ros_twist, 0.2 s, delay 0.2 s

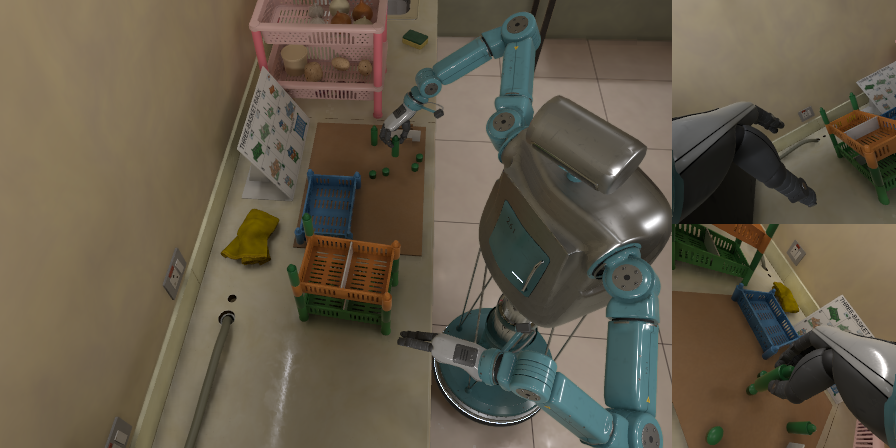R 220 -532 177, -1 0 -100, 100 -4 -1, 17, tips 15 30 124, 21 62 125, 5 61 125. L 483 201 395, 18 -50 -84, -79 44 -43, 96, tips 16 13 123, 21 -104 125, 4 -107 125. Base. Camera 749 546 1418, -16 -56 -81, -93 35 -6

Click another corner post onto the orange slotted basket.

right_twist: {linear: {x: 0.172, y: 0.143, z: 0.073}, angular: {x: 0.00, y: 0.00, z: 0.00}}
right_gripper: {position: 0.003}
right_thumb: {thumb_x: 0.000, thumb_y: 0.000, thumb_z: 0.000}
right_index: {index_x: 0.000, index_y: 0.000, index_z: 0.000}
right_middle: {middle_x: 0.000, middle_y: 0.000, middle_z: 0.000}
left_twist: {linear: {x: 0.000, y: 0.000, z: 0.000}, angular: {x: 0.00, y: 0.00, z: 0.00}}
left_gripper: {position: 0.096}
left_thumb: {thumb_x: 0.000, thumb_y: 0.000, thumb_z: 0.000}
left_index: {index_x: 0.000, index_y: 0.000, index_z: 0.000}
left_middle: {middle_x: 0.000, middle_y: 0.000, middle_z: 0.000}
cmd_vel: {linear: {x: 0.000, y: 0.000}, angular: {z: 0.00}}
